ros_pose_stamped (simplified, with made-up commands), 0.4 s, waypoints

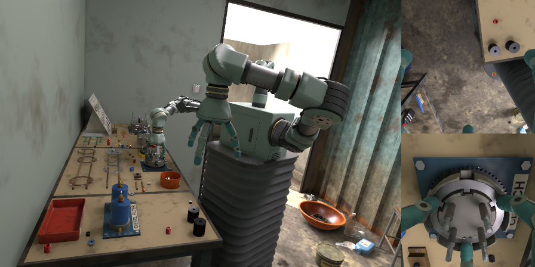R 268 -451 53, 0 2 -100, -64 76 1, 80, tips 0 -49 146, 43 23 147, -42 22 147. L 495 215 343, 0 0 -100, 0 -100 0, 142, tips 0 82 147, 71 -41 147, -71 -41 147. Base. Camera 937 683 550, -63 -73 -24, -77 62 13
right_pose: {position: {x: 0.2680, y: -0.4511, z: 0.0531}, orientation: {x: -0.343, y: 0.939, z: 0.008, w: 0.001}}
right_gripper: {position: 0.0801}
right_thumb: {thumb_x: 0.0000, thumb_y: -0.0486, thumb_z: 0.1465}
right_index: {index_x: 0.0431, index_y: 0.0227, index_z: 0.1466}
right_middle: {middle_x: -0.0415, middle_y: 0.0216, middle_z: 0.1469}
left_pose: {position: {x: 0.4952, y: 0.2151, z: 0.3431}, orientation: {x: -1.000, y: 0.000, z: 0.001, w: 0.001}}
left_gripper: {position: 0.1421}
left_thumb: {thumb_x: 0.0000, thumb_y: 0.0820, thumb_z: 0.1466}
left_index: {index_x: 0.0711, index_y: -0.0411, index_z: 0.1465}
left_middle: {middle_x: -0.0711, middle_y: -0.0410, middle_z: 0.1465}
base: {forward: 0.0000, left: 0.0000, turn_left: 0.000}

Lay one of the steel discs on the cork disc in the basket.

right_pose: {position: {x: 0.2681, y: -0.4512, z: 0.0414}, orientation: {x: -0.343, y: 0.939, z: 0.007, w: 0.001}}
right_gripper: {position: 0.0654}
right_thumb: {thumb_x: 0.0000, thumb_y: -0.0377, thumb_z: 0.1451}
right_index: {index_x: 0.0213, index_y: 0.0125, index_z: 0.1424}
right_middle: {middle_x: -0.0204, middle_y: 0.0117, middle_z: 0.1424}
base: {forward: 0.0000, left: 0.0001, turn_left: 0.000}
